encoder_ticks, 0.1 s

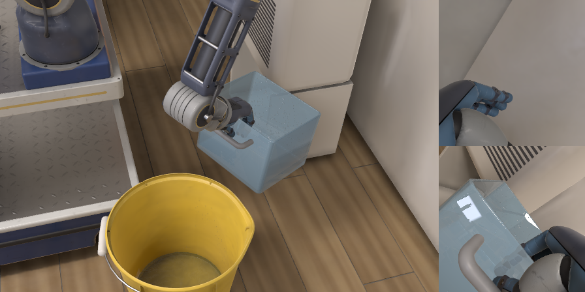R joints 18 65 -32 133 -67 -80 0, 514 -282 334, 17 10 -98, 84 50 20, 0, tips 12 31 103, 18 42 105, 2 42 105, -11 42 103. L joints 4 1 -1 140 -32 -47 110, 666 66 768, 56 -82 -11, -81 -57 9, 81, tips 13 10 103, 18 -89 104, 3 -89 105, -11 -90 102. Torso joints 113. Camera 223 -1080 1153, 22 66 -72, 96 -28 3
2251,2788,1682,3560,1288,1135,2045,0,12,31,103,18,42,105,2,42,105,-11,42,103,2091,2060,2032,3644,1681,1509,3299,81,13,10,103,18,-89,104,3,-89,105,-11,-90,102,113

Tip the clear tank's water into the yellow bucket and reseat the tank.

2267,2881,1746,3584,1366,1060,1937,0,16,59,88,15,22,93,3,36,101,-10,38,101,2091,2060,2032,3644,1680,1510,3299,81,13,10,103,18,-89,104,3,-89,105,-11,-90,102,113
